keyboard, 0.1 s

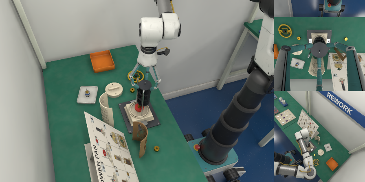R 58 743 641, 0 100 0, -18 0 -98, 54, tips 0 -32 199, 29 16 199, -30 17 199. Base. Camera 979, 2 78 63, 100 -3 0

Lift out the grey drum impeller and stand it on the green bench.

> d12 w4 x15
